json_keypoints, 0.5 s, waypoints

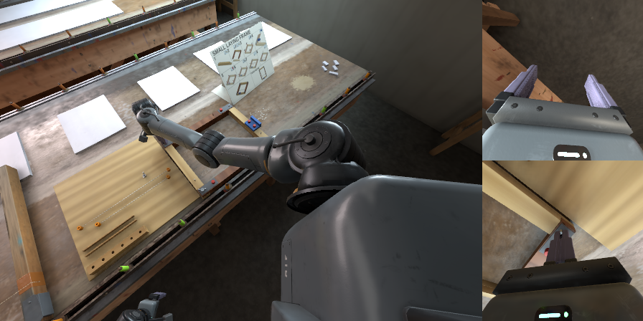R 601 -536 847, 0 0 -100, 99 10 0, 3. L 463 129 694, 0 0 -100, 0 100 0, 94. Base. Head -83 60. Camera 168 -66 1564, 6 -49 -87, -99 -12 0
{"right": {"points": [601.9, -536.4, 967.3, 590.0, -537.4, 847.3, 612.7, -535.2, 847.2]}, "left": {"points": [463.4, 128.4, 813.5, 463.4, 185.5, 693.6, 463.4, 71.5, 693.5]}, "base": [0.0, 0.0, 0.000], "head": [-1.451, 1.052]}

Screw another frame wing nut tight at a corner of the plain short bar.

{"right": {"points": [600.9, -536.9, 967.2, 574.1, -543.1, 847.1, 628.3, -530.1, 847.3]}, "left": {"points": [463.1, 128.1, 813.4, 463.1, 185.1, 693.4, 463.0, 71.1, 693.4]}, "base": [0.0, 0.1, 0.000]}
